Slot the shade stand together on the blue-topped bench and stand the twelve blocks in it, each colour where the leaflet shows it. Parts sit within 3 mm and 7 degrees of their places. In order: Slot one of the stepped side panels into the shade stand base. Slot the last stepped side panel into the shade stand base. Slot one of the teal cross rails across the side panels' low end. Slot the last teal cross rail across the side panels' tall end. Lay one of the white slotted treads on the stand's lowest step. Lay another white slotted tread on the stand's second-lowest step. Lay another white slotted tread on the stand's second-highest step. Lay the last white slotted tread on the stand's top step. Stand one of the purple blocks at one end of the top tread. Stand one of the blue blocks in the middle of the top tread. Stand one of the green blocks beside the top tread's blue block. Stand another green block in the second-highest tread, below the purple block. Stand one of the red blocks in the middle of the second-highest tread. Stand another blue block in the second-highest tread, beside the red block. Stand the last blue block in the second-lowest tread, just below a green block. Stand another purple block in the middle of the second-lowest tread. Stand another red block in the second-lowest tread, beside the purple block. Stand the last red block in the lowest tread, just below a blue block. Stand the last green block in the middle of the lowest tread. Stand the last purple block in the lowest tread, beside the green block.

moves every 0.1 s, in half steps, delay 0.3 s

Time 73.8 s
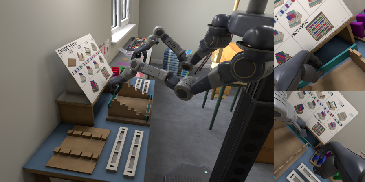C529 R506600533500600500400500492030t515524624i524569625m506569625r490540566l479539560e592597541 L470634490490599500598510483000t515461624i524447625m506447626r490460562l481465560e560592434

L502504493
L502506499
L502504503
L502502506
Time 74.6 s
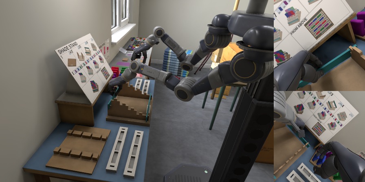C529 R506600533500600500400500492030t515524624i524569625m506569625r490540566l479539560e592597541 L470635489490600500598510483000t515461624i524447625m506447626r490460562l481465560e560593433

L501502492504500499500
L502500493504500499500
L501502494
L502508496
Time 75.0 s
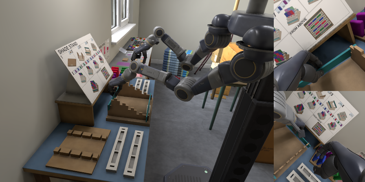C529 R506600533500600500400500492030t515524624i524569625m506569625r490540566l479539560e592597541 L470636490491600501598509483000t515461624i524446625m506447626r490460562l481465560e560593433

L503508498
L502506499
hold
hold
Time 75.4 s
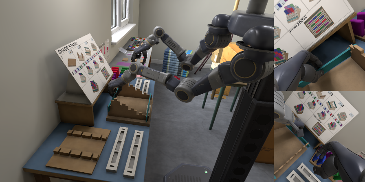C529 R506600533500600500400500492030t515524624i524569625m506569625r490540566l479539560e592597541 L470637489491600503598509483000t515461624i524447625m506447626r490460562l481465560e560594432

R507504502500502500500t500495500i500505500m500505500 Lt504469484i496516492m498517490l499500500
R515512509500504500500t500487500i500514500m500514500 Lt501489496i499506498m499506497l499500500
R525536519501506502500t500481500i500519500m500519500 L503498498t500501500i501499500m500499500l501500500
R533562530501506502500 L503494498t500502500i502498500m500498500l501500500e503496508
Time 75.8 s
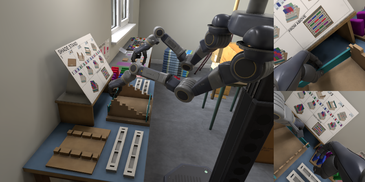C529 R506600533500600500400500493030t515524624i524569625m506569625r490540566l479539560e592597541 L469638490491600503598509483000t515461624i523446625m506447626r490460562l481465560e560594432

R541574536501508502500 L503480498t500503500i501497500m500497500
R548576539501510502500 L503460495t500503500i500496500m500496500
R550578537501510502500i500501500 L518450478t500511500i500489500m500488499r500500502l500498500
R547580537501510502500 L534452459t500511500i500488500m500487499l500497499
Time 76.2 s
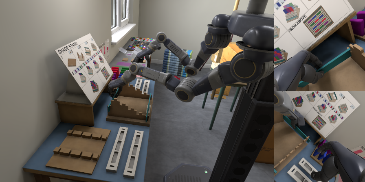C529 R512611539499600500400499497067t515506624i524588625m506588625r490540566l479539560e599603536 L470637489491600503598509483005t515464624i523444625m507444626r490460562l480466560e561594433

R544580537501512502500e535530434 L552460439499500498500t500508500m500491500r500500503l499497500
R545580538501512502500e529524437 L561466425l499498499
R546578540501512502500e516520436 L563470415r500500502l500499500
R545572538501512502500e501518436 L559476410500500497500l500499500
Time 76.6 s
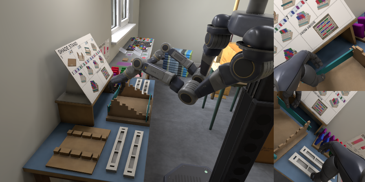C529 R522629548498600500400498505070t515504624i524589625m506589625r490540566l479539560e610613521 L474627484491600503598510483027t515474624i523433625m507432625r490460563l480464560e565597432

R532558528501508502500e493512452 L550488405499500496500r500500501l500499500
R518542514500504500500e492508471 L540502398
R508522504 L531518397498500497500
L524532398498500497500
